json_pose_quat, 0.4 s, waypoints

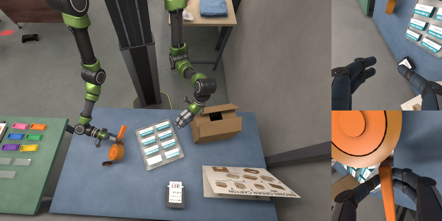R 474 -275 879, 17 60 -78, -59 -57 -57, 16, tips 0 -17 145, 12 16 146, -12 16 146. L 572 136 1170, 43 -72 -55, -12 56 -82, 40, tips 0 29 145, 12 -27 146, -12 -28 146. Base. Camera 811 16 1910, -42 7 -91, 23 97 -3
{"right": {"position": [0.474, -0.275, 0.879], "rotation": [0.331, -0.887, 0.322, 0.023], "gripper": 0.016, "thumb": [0.000, -0.017, 0.145], "index": [0.012, 0.016, 0.146], "middle": [-0.012, 0.016, 0.146]}, "left": {"position": [0.572, 0.136, 1.170], "rotation": [0.169, -0.153, 0.868, -0.442], "gripper": 0.040, "thumb": [0.000, 0.029, 0.145], "index": [0.012, -0.027, 0.146], "middle": [-0.012, -0.028, 0.146]}, "base": [0.000, 0.000, 0.000]}

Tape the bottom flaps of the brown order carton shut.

{"right": {"position": [0.505, -0.276, 0.916], "rotation": [0.469, -0.764, 0.441, 0.032], "gripper": 0.001, "thumb": [0.000, 0.004, 0.135], "index": [0.012, -0.002, 0.139], "middle": [-0.012, 0.000, 0.139]}, "left": {"position": [0.571, 0.136, 1.170], "index": [0.012, -0.028, 0.146]}}
